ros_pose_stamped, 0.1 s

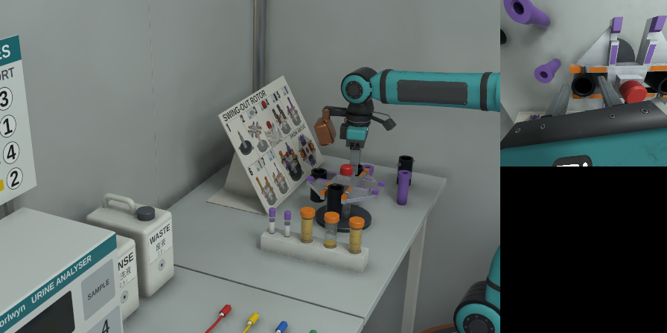R 456 7 968, 0 0 -100, -31 95 0, 53. Camera -252 1646 1730, 49 -77 -40, -84 -54 1
pose: {position: {x: 0.4564, y: 0.0066, z: 0.9681}, orientation: {x: 0.159, y: -0.987, z: -0.001, w: 0.001}}
gripper: {position: 0.0527}

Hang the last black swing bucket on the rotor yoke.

pose: {position: {x: 0.4536, y: -0.0042, z: 0.9981}, orientation: {x: 0.185, y: -0.983, z: -0.002, w: 0.001}}
